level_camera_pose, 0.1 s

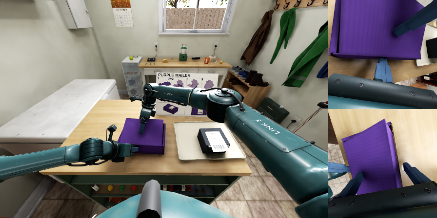R -112 444 412, -27 95 -17, 3 19 98, 105. L -137 477 287, 43 77 48, 90 -35 -25, 0. Base. Camera 539, 0 62 78, 100 0 0
R472611353473595483503519598105 L466619322543577548590465475000 B500500500

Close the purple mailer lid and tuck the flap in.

R472615353473595484503518598105
